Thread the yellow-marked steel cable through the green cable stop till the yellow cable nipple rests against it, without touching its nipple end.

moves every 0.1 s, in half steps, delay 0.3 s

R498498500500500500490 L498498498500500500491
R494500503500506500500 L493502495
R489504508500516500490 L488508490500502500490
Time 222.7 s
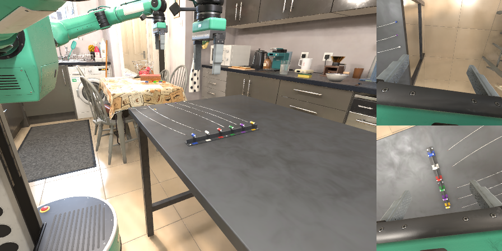C522 R516517394500600500462500593110e469475314 L464503543500600500462500592110e375463568

R480508516500528500500 L483514483500504500500
R472512523500540500491 L476520476500504500491
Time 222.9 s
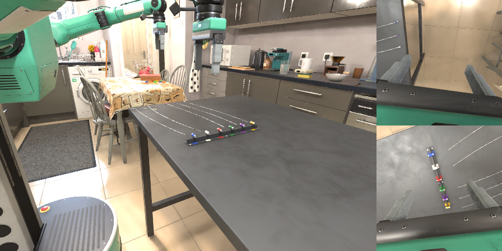C522 R516517394500600500464500593100e469475314 L463504542500600500462500592101e375463568

R463518533500554498500 L468528467500506500500
R456522540500570498490 L460534458500508500491
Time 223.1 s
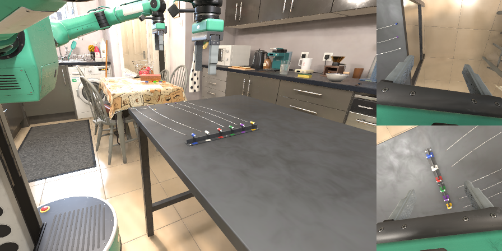C522 R514518397500600500478500597082e469475315 L461506540500600500464500593084e374464569

R449526547500584500500e513494526 L453542449500508500500
R442532555500594500490e516492534 L447550440500510500491
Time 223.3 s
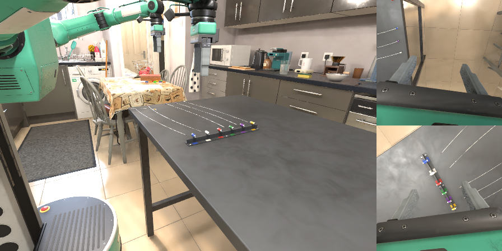C522 R511520400501600500494500600082e470475316 L459509537500600500465500594083e372465570

R436536562500602500500e519496539 L442556435500512500500
R432538563502606500491e520498545 L440560433498512500491
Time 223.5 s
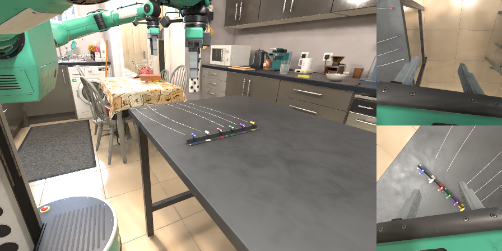C522 R505523405501600500525500597072e471475318 L454513531500600500468500595074e370467571

R432540563502608500500e518494548 L439564431498510500500
R434540562500608500490 L437564432500510500491e501516504
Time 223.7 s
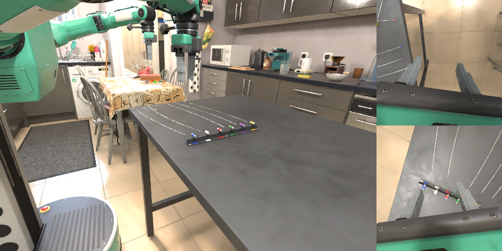C522 R498528412501600499560500580062e473474322 L448520524500600501473499596065e368469572

R434540562500608500500 L437562432500512500500e508514501
R432542563502608500491 L439564429498512500491e516518499
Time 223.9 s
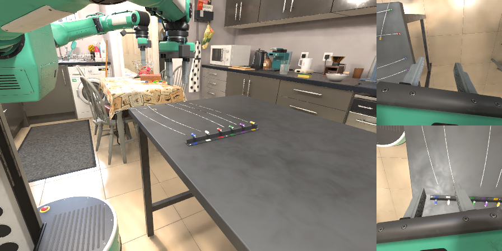C522 R491532419501600500587500549053e475473327 L441527517500600500476500597056e367471573

R432542563502608500500 L439566431498512500500e524522496
R434540562500606500490 L439562431498512500491e531522493
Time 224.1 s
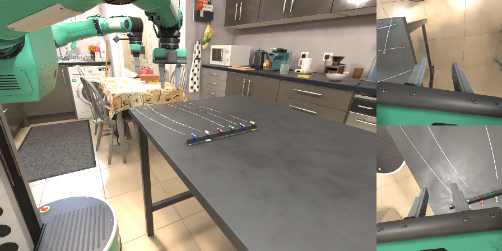C522 R484537426500600499600500510043e477472334 L434534509500600501481499598047e368473573

R434540562500606500500 L439562431498510500500e539524489
R434542562502608498497 L439564431500510500497e548524486
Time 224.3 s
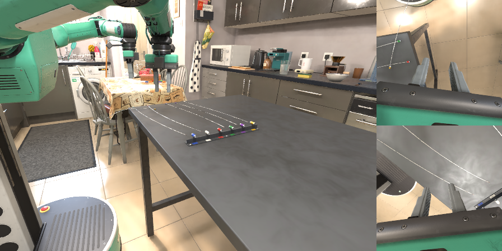C522 R476542433500600500595500469034e479472341 L428542501500600500485500599038e370475573

R437542558502608498500 L444562437500512500500
R442540553502606500500 L449562442498512500500
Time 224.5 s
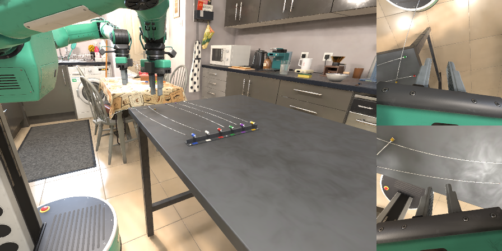C522 R469547440500600499575500434024e481472350 L421549494500600500489500599029e374477572

R451538545500606500500 L457560449498512500500
R460536537500606500500 L462556458500512500500
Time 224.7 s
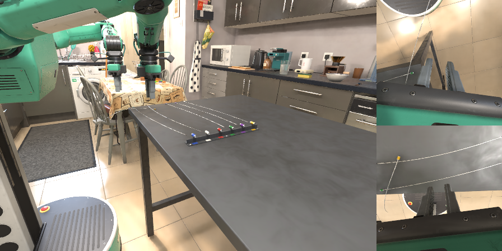C522 R462552447500600500542500409021e482472359 L415557487500600501494499600026e381480570

R468532528502596500500e500510545 L472548466500510500500
R475528521502586500500e497508541 L477542474498508500500
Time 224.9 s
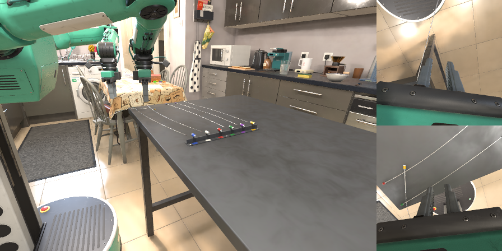C522 R456556452500600499502499400021e482474367 L410564481500600500499500600026e387485567

R484522513500572500500 L485536482498508500500
R491518506500560500500 L492530491500506500500
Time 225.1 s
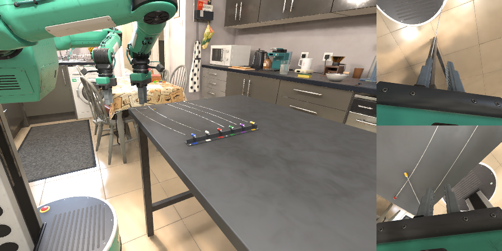C522 R453560456500600500465500406021e482475373 L407570477500600500503500600026e392490565

R496514501500546500500 L497522496500504500500
R500510498500530500500 L500514498
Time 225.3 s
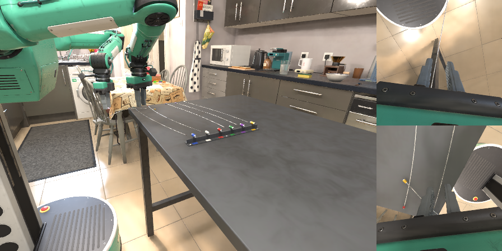C522 R451563458500600500436500423021e482476376 L405575475500600500506500600026e393493564

R500504498500518500500 L498506498500502500500
R498500498 L498502498
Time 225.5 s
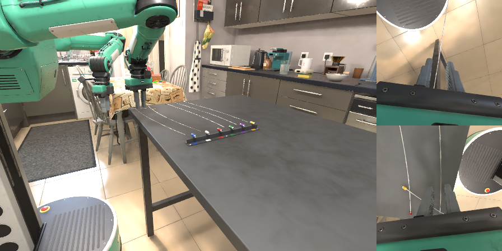C522 R451565458500600500425500434021e482477377 L405577475500600500507500600026e394495563

hold
hold
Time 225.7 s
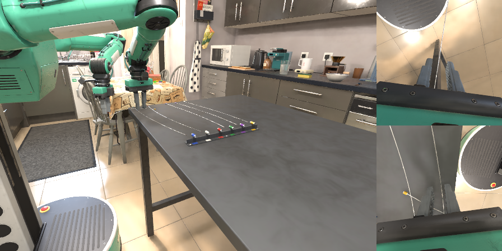C522 R451566458500600500422500438021e482477377 L405578475500600500508500600026e394496563

hold
hold
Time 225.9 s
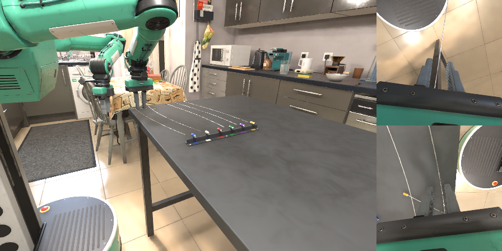C522 R451566458500600500421500438021e482477377 L405578475500600500508500600026e394496563

hold
R497498496 L497496496
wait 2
R500498498
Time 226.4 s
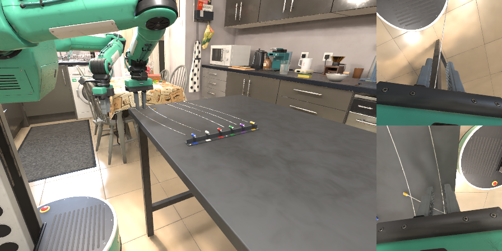C522 R451566458500600500421500438021e482477377 L405578475500600500508500600026e394496563

R500500498 L500502498
R497504496 L500506498502500500500
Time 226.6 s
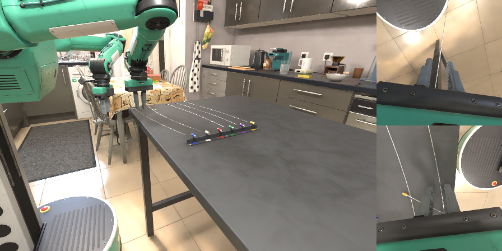C522 R451565458500600500421500438021e482477377 L405578475500600500508500600026e394496563

R495508497502500498500 L500508500
R495508497 L500508500
R496506499500500500500 L500510500
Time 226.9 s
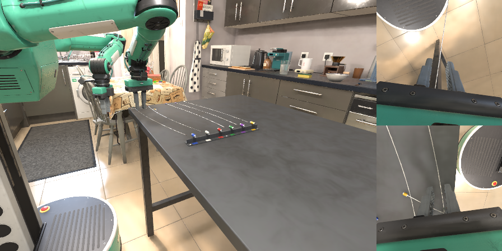C522 R451566458500600500421500438021e482477377 L405578475500600500508500600026e395496563

R498506498 L500510500
R500506498 L500508498
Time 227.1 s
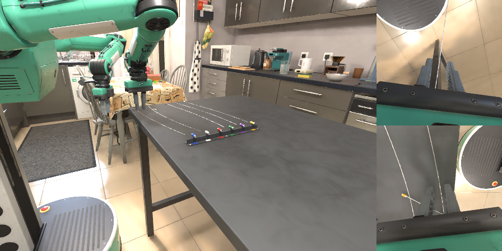C522 R450567457501600500421501438021e482478377 L405579475500600500508500600026e395497563

R500506498 L498508498e502502498
R498504498 L498510498e502500500
